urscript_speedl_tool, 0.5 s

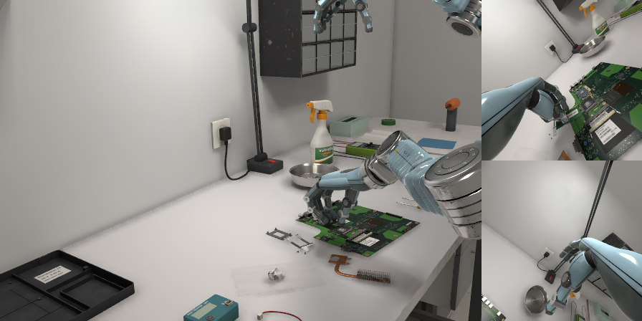R 247 32 1239, 0 100 0, -79 0 61, 108, tips 16 23 126, 25 155 127, 7 155 127, -11 156 122, -28 156 103. L 192 428 997, -2 100 3, 61 4 -79, 12, tips 16 -74 127, 24 -101 128, 6 -104 128, -12 -96 123, -28 -98 107. Camera 491, -1 28 96, 100 4 0

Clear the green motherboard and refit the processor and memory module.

speedl(in_tool([0.000, 0.000, 0.000, 0.00, 0.00, 0.00]), a=5) # right
rq_move(0) # right
set_thumb([0.000, 0.000, 0.000]) # right
set_index([0.000, 0.000, 0.000]) # right
set_middle([0.000, 0.000, 0.000]) # right
set_ring([0.000, 0.000, 0.000]) # right
set_little([0.000, 0.000, 0.000]) # right
speedl(in_tool([0.103, 0.055, 0.055, -0.01, -0.01, -0.34]), a=5) # left
rq_move(255) # left
set_thumb([0.000, 0.000, 0.000]) # left
set_index([0.000, 0.000, 0.000]) # left
set_middle([0.000, 0.000, 0.000]) # left
set_ring([0.000, 0.000, 0.000]) # left
set_little([0.000, 0.000, 0.000]) # left
